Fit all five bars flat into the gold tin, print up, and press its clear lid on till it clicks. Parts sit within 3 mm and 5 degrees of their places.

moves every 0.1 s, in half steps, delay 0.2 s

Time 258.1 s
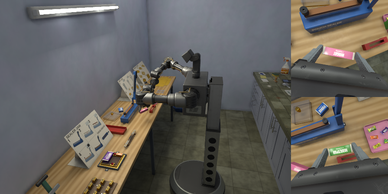C524 R489721748454587518537500593075e554637779 L480733698466586539575500567101e483663615

R516484501
hold
R500500498
hold
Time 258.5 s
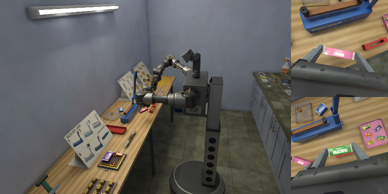C524 R494715748454587519538500593075e558632781 L480733698466586539575500567101e483663615

hold
B499500502
B495500509
B489500520
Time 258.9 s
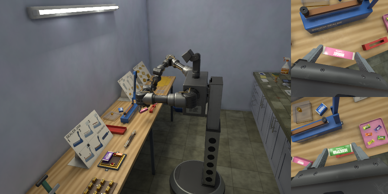C524 R494715748455587519538500593075e558632781 L479733698466586539575500567101e483663615

B484500532
R503496494 L503496494 B479499543
R501496494 B473499552
R499498496 B468498560
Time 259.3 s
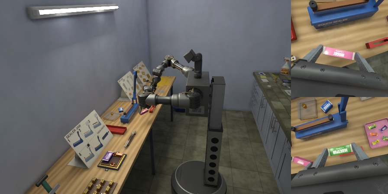C524 R492715739453587515531500595075e555632777 L481733688463586536570500571101e488663607

L502498498 B465498567
R502498498500498500500 B462497573
L503498496 B459497576
B457497581
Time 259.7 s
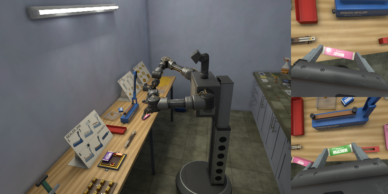C524 R489715713451587507514500599075e544632763 L487733661457586529556500583101e507663584

L502498498 B457497581
R502498500 B457497583
B458497580
B459497579
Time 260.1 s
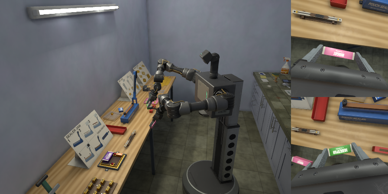C524 R492715679451587495489500599075e534632741 L503733628452586518535500594101e540663559

B461497574
B464497567
B467498561
B472498552
